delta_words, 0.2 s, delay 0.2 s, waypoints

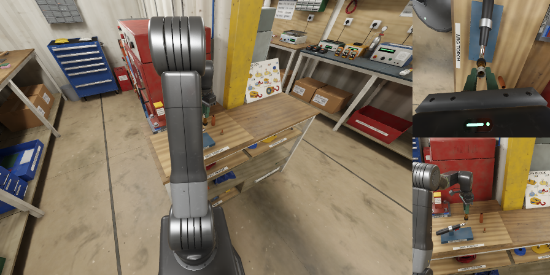R -6 456 662, 0 100 -1, -67 0 75, 18. Camera 1524, 0 69 73, 100 0 0

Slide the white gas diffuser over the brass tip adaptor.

R down 3 cw 7 close 18
